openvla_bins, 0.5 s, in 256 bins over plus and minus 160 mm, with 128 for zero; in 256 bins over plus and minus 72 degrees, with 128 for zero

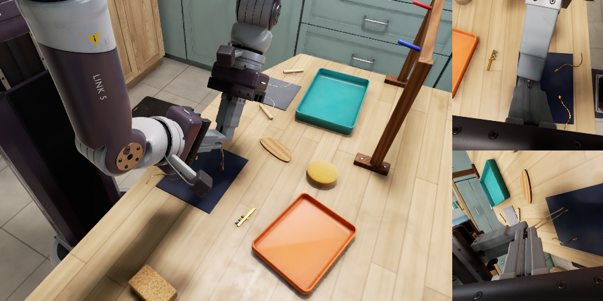R -21 -21 586, 52 -5 85, -43 84 32, 4. L -4 -32 609, -26 94 22, -81 -34 48, 4. Camera 531, 0 -69 -72

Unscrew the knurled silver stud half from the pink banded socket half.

128 128 128 79 133 50 0 128 128 128 128 128 128 0
